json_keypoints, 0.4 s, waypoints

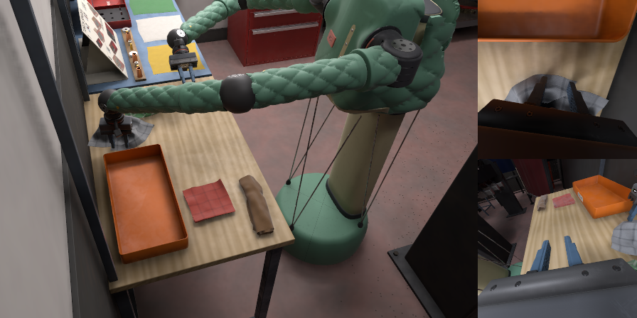R 679 -207 1005, 0 93 -38, 100 0 0, 28. L 991 -47 874, 0 0 -100, 98 -20 0, 40. Base. Camera 967 1176 2011, -25 -65 -72, -95 31 5
{"right": {"points": [679.5, -318.3, 1050.8, 654.8, -207.4, 1005.3, 703.1, -207.2, 1005.3]}, "left": {"points": [990.4, -47.0, 993.6, 1020.1, -53.3, 873.7, 961.3, -41.2, 873.5]}, "base": [0.0, 0.0, 0.000]}

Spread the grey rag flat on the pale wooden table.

{"right": {"points": [679.3, -318.5, 1050.9, 654.6, -207.5, 1005.4, 702.9, -207.3, 1005.4]}, "left": {"points": [990.3, -47.0, 981.7, 1020.0, -53.2, 861.8, 961.2, -41.1, 861.6]}, "base": [0.0, 0.1, 0.000]}
